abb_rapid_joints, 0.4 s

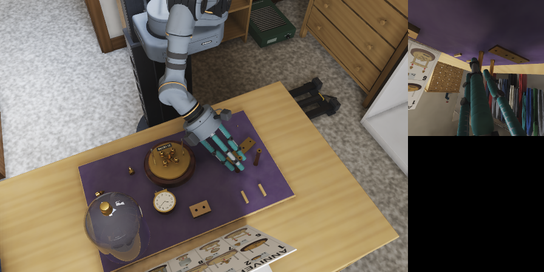R joints -66 108 50 102 66 56 -37, 601 6 67, 65 40 -64, -74 14 -66, 39. Torso joints 730. Base. Camera 1005 -293 975, -49 23 -84, 41 91 0
MoveAbsJ [-66.1,108.1,50.0,101.5,65.8,56.3,-36.5], vmax, fine, tool0;
g_MoveTo 39.5;
Set_torso [729.7];
Set_base [0.0,0.0,0.0];

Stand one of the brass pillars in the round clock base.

MoveAbsJ [-66.4,106.9,51.6,100.3,67.9,55.2,-36.8], vmax, fine, tool0;
